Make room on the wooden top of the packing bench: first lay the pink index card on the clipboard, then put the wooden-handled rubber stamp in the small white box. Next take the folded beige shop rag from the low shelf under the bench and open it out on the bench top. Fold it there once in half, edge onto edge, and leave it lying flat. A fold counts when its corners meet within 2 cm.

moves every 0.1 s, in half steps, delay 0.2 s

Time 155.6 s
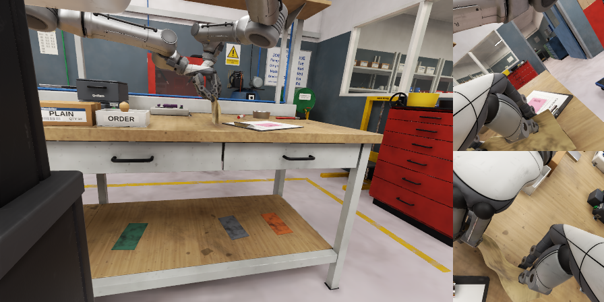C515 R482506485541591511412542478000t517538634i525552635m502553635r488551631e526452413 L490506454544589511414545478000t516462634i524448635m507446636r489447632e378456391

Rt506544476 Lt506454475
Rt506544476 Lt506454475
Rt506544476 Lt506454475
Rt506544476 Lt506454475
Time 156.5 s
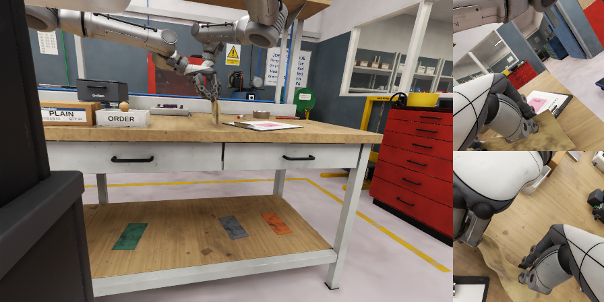C515 R482506485541591511412542478000t517538634i525552635m502553635r488551631e526452413 L490506454544589511414545478000t516462634i524448635m507446636r489447632e378456391

R480522492t506544476 L479520490t506454475
R474514491t506544476 L471514490t506454475
R469512490t506544476e477502507 L469512488t506454475
R469514490t506544476 L471512488t506454475
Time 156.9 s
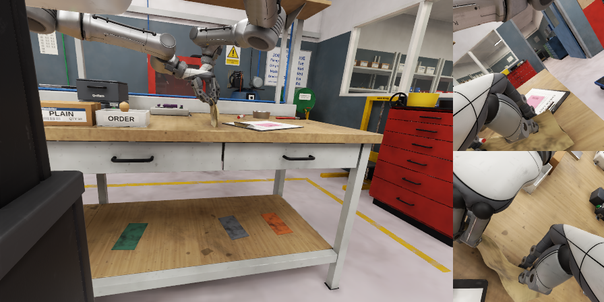C515 R480510485541591511412542478000t517538634i525552635m502553635r488551631e524455413 L488510453544589511413545478000t516462634i524448635m507446636r489447632e377458390

R472514492500500502500t506544476 L473516489500500502500t506454475
R474518491499500504500t506544476 L473518489t506454475
R474518491t506544476 L473518489498500502500t506454475
R474518491499498504500t506544476 L473518489499500504500t506454475
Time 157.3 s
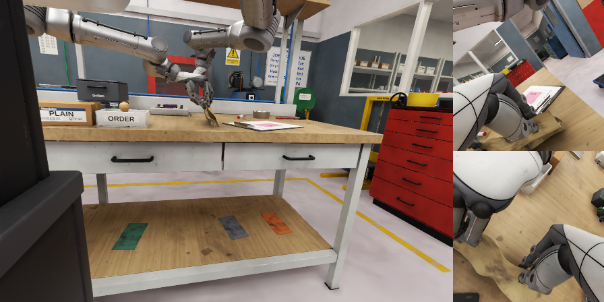C515 R474514483541591511412542478000t517538634i525552635m502553635r488551631e522456413 L482514452543589511413545478000t516462634i524448635m507446636r489447632e371460389

R476520491t506544476 L476520491499500504500t506454475
R478522491499500504500t506544476 L476520491499498504500t506454475
R478522492499500504500t506544476 L478522491499498504500t506454475
R478522492499500506500t506544476 L479522490499500506500t506454475
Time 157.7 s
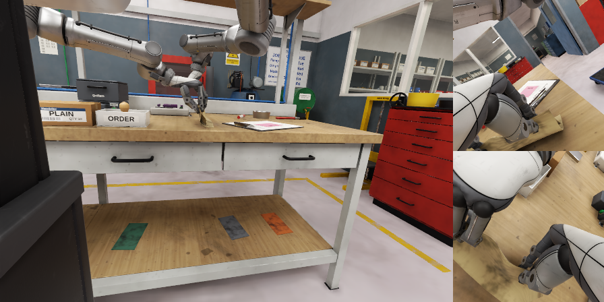C515 R468518482538592510411539477000t517538634i525552635m502553635r488551631e519459413 L476518451541591511412542478000t516462634i524448635m507446636r489447632e367462388

R478524492499500506500t506544476 L479524490497500507500t506454475e498506498
R480524494499500506500t506544476 L480522492499500504500t506454475e498506498
R482524494t506544476 L480522492499500504500t506454475
R482520494501500504500t506544476 L482522492499500504500t506454475
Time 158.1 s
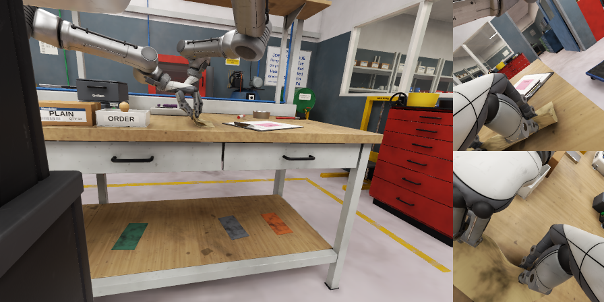C515 R464524481534593509409536477000t517538634i525552635m502553635r488551631e516462413 L472524450537592510411538477000t516462634i524448635m507446636r489447632e365462387

R489512494t506544476 Lt506454475
Rt506544476 L497502495t506454475
Rt506544476 Lt506454475
Rt506544476 Lt506454475
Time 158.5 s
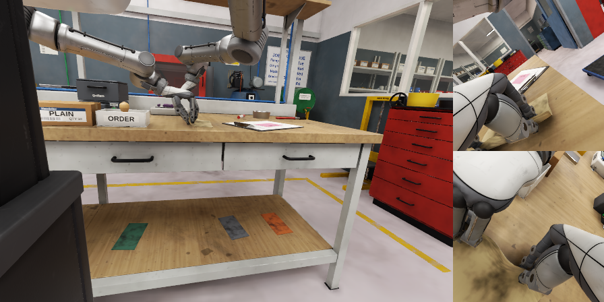C515 R460529480532594508408533477000t517538634i525552635m502553635r488551631e514465412 L468529449535593509410536477000t516462634i524448635m507446636r489446632e364463387

Rt506543477i492476487 Lt506455477i494523488m498515492
Rt503531486i496487493m503494495r500505500 Lt504468485i497512493m499507495r500496500
Rt500508497i499506499m504508499r500513501 Lt500491497i500492501m499492499r500488500
Rt499493500i499517500m503516500r500516501 Lt499507500i500487500m499488499r500485500
Rt498489501i499519501m503516500r500511500 Lt498511500i501482500m500484500r500491499
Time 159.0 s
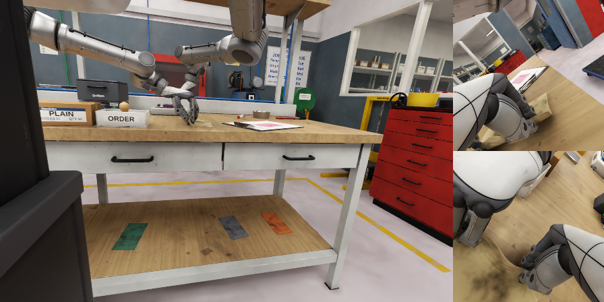C515 R460529480532594509408533477000t517539634i527553635m504556635r488554631e514465412 L468529449535593509410536477000t517462634i524447635m507445636r489444632e364464387

Rt498487501i499514500r500510499 Li501485500m500488501r500492499
Rt499495500i499505500m500503500 Lt499505500i501492500m500494500
Rt500499500 Li500499500m500499500
Ri500499500
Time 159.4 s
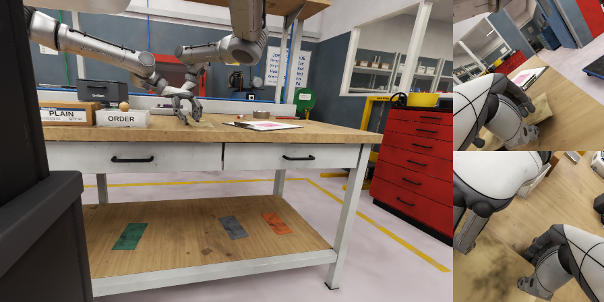C515 R461529480532594509408533477027t515529634i525572635m507573635r488570631e514465412 L469529449535593509410536477025t515470634i525428635m507428636r489430631e364463387

hold
hold
R490496494497500507500 L490496494498500509500t500502501
R482494494497500513500 L482496492497500515500
R478494492496500517500 L478494492498500517500
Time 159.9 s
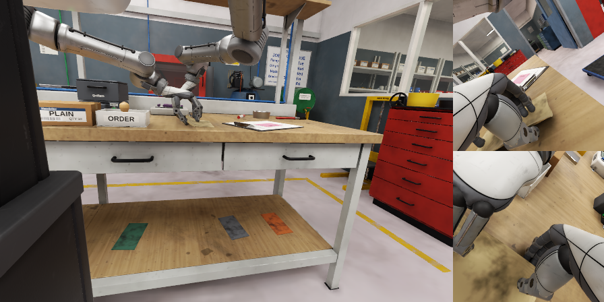C515 R460529480531595508408532477026t515529634i525572635m506572635r488572631e514465412 L468529449534594509409535476025t515470634i525428635m507428635r489428631e364463387

R480494492496500517500 L478492492496500517500t500499500
R482486492496500519500 L480482492496500517500
R484476493496500519500 L484474491496500519500
R490462494496500519500 L490462494494500520500
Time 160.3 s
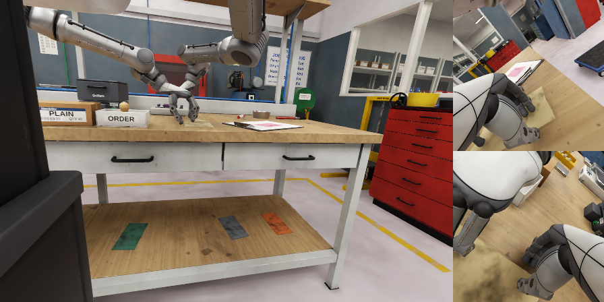C515 R456528479519598505405520476026t515529634i525572635m506572635r488573631e514466412 L463528448522597506406523476027t515471635i525428635m507428635r489428631e363456389

R495454495496500519500 L495454495494500520500e521444514
R497450497494500518500 L499448496496500517500
R497452497495500515500 L499452496498500517500
R497470497498500511500 L497470497498500511500
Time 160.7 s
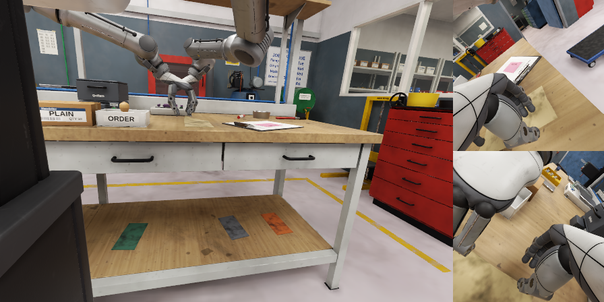C515 R453520479505600502403505475026t515529634i525572635m506572635r488573631e517466411 L461520447508600502404508475026t515471635i525428635m507428635r489428631e365445392

R497488497499500504500
hold
R498498498
hold
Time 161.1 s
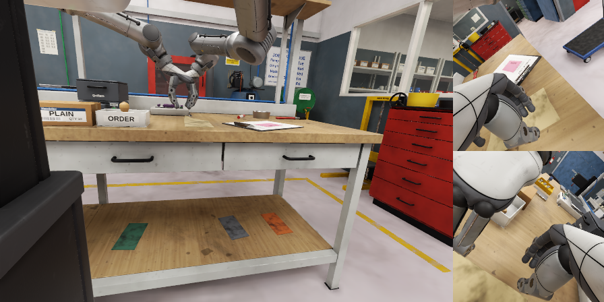C515 R453515478498600500403498475026t515529634i525572635m506572635r488573631e519464411 L461515447502600501403502475026t515471635i525428635m507428635r489428631e367438393

hold
R522510509
R544522523
R553526527 L499498496
R549526526
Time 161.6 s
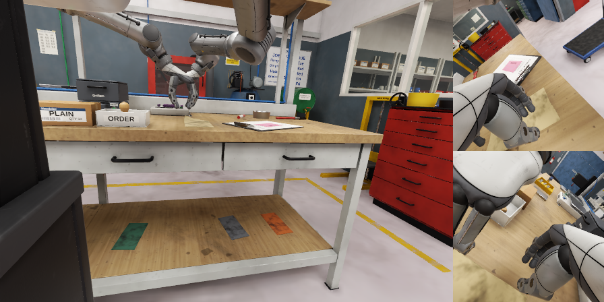C515 R455516480498600500403498475026t515529634i525572635m506572635r488573631e518464412 L461515447502600501403502475026t515471635i525428635m507428635r489428631e367438393

R533526520
R515526511
R498524502
R489522496
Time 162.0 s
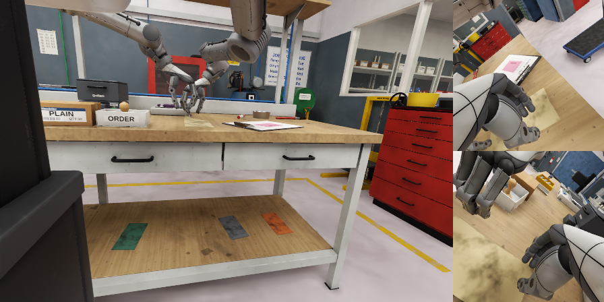C515 R465523486498600499403498475026t515529634i525572635m506572635r488573631e514463413 L461515447502600501403502475026t515471635i525428635m507428635r489428631e367438393

R487518495
R487516495
R489512494
R490510494
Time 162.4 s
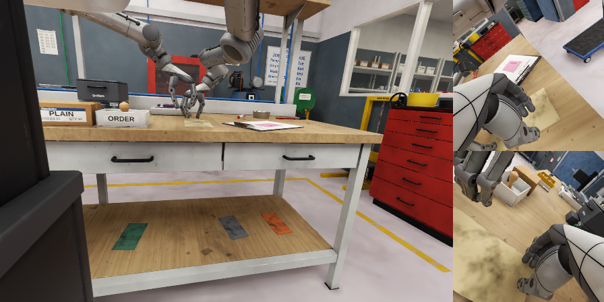C515 R463528487498600499403498475026t515529634i525572635m506572635r488573631e509464414 L461515447502600501403502475026t515471635i525428635m507428635r489428631e367438393

R492504493
Rt500501500i500501500r500499500
Rt500506499i500498500m500499500r500496500
Rt501510498i500495499m500498499r500495500
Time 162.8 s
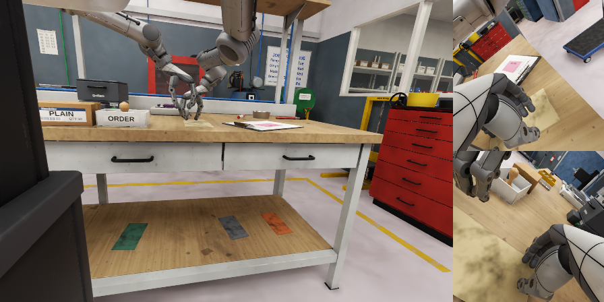C515 R462530487499600500403499475027t515529634i525572635m506572635r488573631e507464414 L461515447502600501403502475026t515471635i525428635m507428635r489428631e367438393

Rt501513497i499494499m500497499
Rt500508498r500498500
Rt500503500i500499500r500498500
Rt499499500
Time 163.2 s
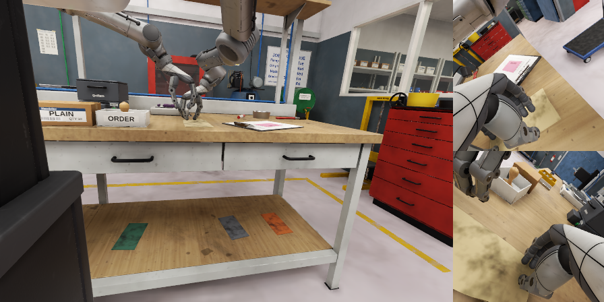C515 R462530487499600500403499475017t516536633i524568634m506570634r488568631e506464414 L461515447502600501403502475026t515471635i525428635m507428635r489428631e367438393

R501498494t499497501i500501501m500500501r500498500
R501490494t499496501
R503478493i500502501
R506464490t499495501i501502500m500501500r500502500
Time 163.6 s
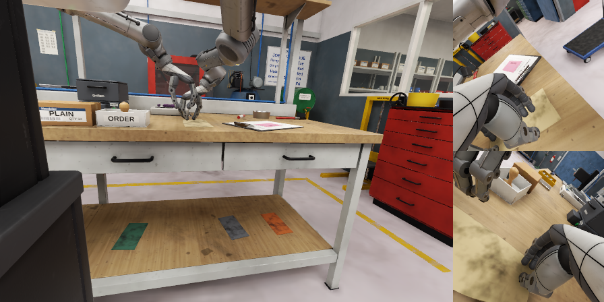C515 R462530487499600500403499475015t516537633i524567635m506569635r488565631e506464414 L461515447502600501403502475026t515471635i525428635m507428635r489428631e367438393

R510454488t499494501i501503500m500503500r500507500e529486502
R515450484
R515454486
R509472492
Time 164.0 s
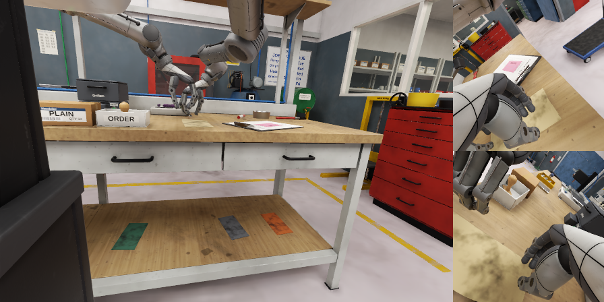C515 R463523486499600500403499475024t515531634i525571635m506571635r488570631e513463413 L461515447502600501403502475026t515471635i525428635m507428635r489428631e367438393

R501490496
hold
hold
R510468488t500498500i500503500m500502500r500503500 L492472490t500502500i500498500m500498500r500498500
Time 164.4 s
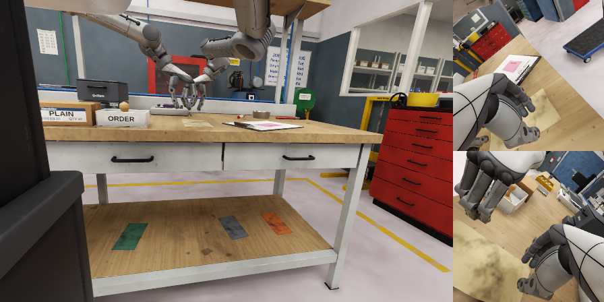C515 R465518485499600500403499475026t515529634i525571635m506572635r488572631e518462413 L461515447502600501403502475026t515471635i525428635m507428635r489428631e367438393

R522438479t499494500i500506500m500506500r500506500 L486444481t499506500i500494500m500495500r500494500e477462499
R529426473t499491500i500509500m500509500r500509500 L482432475t499509500i500491500m500492500r500491500e473452498
R531430471t498490500i500510500m500510500r500510500 L480438474t498510499i500490500m500490500r500490500
R536440470498506500500t498490500i500511500m500510500r500511500 L472444473498498500500t498510499i500490500m500489500r500490500
